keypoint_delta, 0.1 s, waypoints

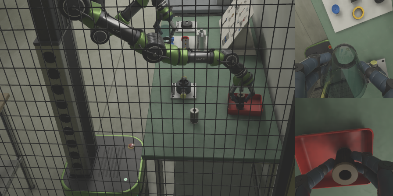R 367 1165 1428, 0 100 0, -98 0 19, 29, tips 0 -24 145, 12 21 146, -12 24 146. L 29 1005 1806, 0 100 0, 85 0 -52, 47, tips 0 34 144, 12 -31 146, -12 -30 146. Base. Camera 1222, -4 62 78, 100 6 0

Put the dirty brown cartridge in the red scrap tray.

R500506500485500503515500497t500514496i500489496m500487496 L501500500485500507510500494t500465487i500527492m500527491 B500501500
